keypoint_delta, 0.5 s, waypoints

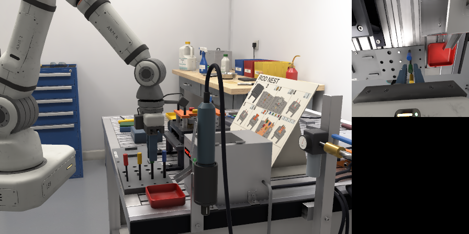R -66 306 938, 0 100 0, 25 0 -97, 17. Camera 1190, 0 21 98, 100 1 0

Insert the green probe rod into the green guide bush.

R500480500504500484496500516
